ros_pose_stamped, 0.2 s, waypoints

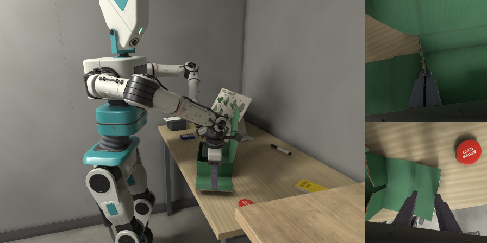R 482 -250 833, 0 11 -99, 0 -99 -11, 41. L 495 115 800, 46 -1 -89, -1 -100 0, 2. Base. Camera 474 -1093 1342, -13 95 -29, 99 13 -2
right_pose: {position: {x: 0.4817, y: -0.2496, z: 0.8330}, orientation: {x: -0.998, y: 0.002, z: -0.001, w: 0.055}}
right_gripper: {position: 0.0406}
left_pose: {position: {x: 0.4947, y: 0.1151, z: 0.8000}, orientation: {x: 0.972, y: -0.005, z: 0.236, w: 0.002}}
left_gripper: {position: 0.0023}
base: {forward: 0.0000, left: 0.0000, turn_left: 0.000}

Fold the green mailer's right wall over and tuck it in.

right_pose: {position: {x: 0.4825, y: -0.2652, z: 0.8050}, orientation: {x: -0.998, y: 0.002, z: 0.001, w: 0.060}}
left_pose: {position: {x: 0.4967, y: 0.1157, z: 0.7859}, orientation: {x: 0.971, y: -0.005, z: 0.241, w: -0.001}}
left_gripper: {position: 0.0003}
base: {forward: 0.0000, left: -0.0001, turn_left: 0.000}
